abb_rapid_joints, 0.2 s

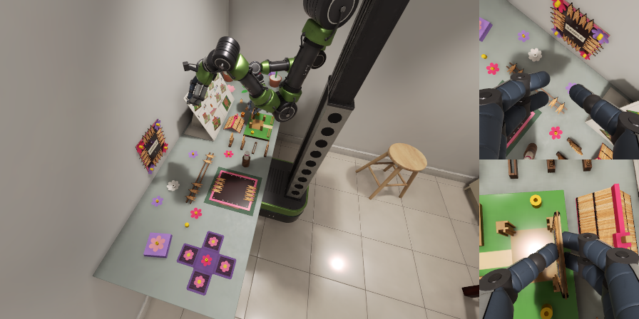R joints -25 -14 100 38 -106 17, 296 15 106, 12 51 -86, 99 -1 13, 0, tips 0 -8 144, 12 9 146, -12 7 146. L joints 33 5 136 40 -104 104, 482 399 421, 43 30 -85, 57 -82 0, 20, tips 0 19 145, 12 -18 147, -12 -18 147. Torso joints 816. Base. Camera 143 1017 935, 13 -60 -79, -96 -27 5
T_ROB_R: MoveAbsJ [-25.3,-13.9,100.3,38.0,-106.3,17.4], vmax, fine, tool0;
T_ROB_R: g_MoveTo 0.0;
T_ROB_R: Set_thumb [0.0,-7.6,144.5];
T_ROB_R: Set_index [11.5,8.5,146.3];
T_ROB_R: Set_middle [-11.5,7.3,146.3];
T_ROB_L: MoveAbsJ [32.6,4.9,136.5,40.2,-104.1,103.9], vmax, fine, tool0;
T_ROB_L: g_MoveTo 19.6;
T_ROB_L: Set_thumb [0.0,19.1,145.5];
T_ROB_L: Set_index [11.5,-17.6,146.8];
T_ROB_L: Set_middle [-11.5,-17.6,146.8];
Set_torso [816.2];
Set_base [0.0,0.0,0.0];

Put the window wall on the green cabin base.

T_ROB_R: MoveAbsJ [-24.6,-13.4,98.9,38.2,-106.4,16.0], vmax, fine, tool0;
T_ROB_R: Set_thumb [0.0,19.0,127.8];
T_ROB_R: Set_index [11.5,-14.1,134.6];
T_ROB_R: Set_middle [-11.5,-15.5,133.4];
T_ROB_L: g_MoveTo 19.7;
T_ROB_L: Set_thumb [0.0,19.4,145.6];
T_ROB_L: Set_index [11.5,-17.9,147.2];
T_ROB_L: Set_middle [-11.5,-18.0,147.2];
